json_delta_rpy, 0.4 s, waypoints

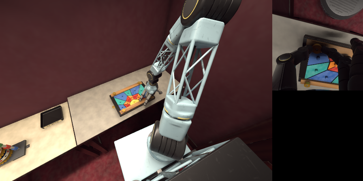R 464 -171 917, 1 -1 -100, -29 96 -1, 21, tips 0 -26 175, 30 98 175, 0 19 177, -30 98 175. Base. Head -24 52. Camera 9 173 1705, 57 -25 -79, -40 -92 0

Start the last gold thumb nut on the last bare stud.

{"arm": {"position": {"x": 2.8, "y": 0.3, "z": -1.2}, "rotation": {"roll": 0.1, "pitch": 0.0, "yaw": -54.4}, "grip": 0.04, "thumb": {"thumb_x": 0.0, "thumb_y": 19.6, "thumb_z": -6.8}, "index": {"index_x": 0.0, "index_y": -0.1, "index_z": 0.1}, "middle": {"middle_x": 0.0, "middle_y": -26.8, "middle_z": -11.8}, "ring": {"ring_x": 0.0, "ring_y": -0.1, "ring_z": 0.1}}}
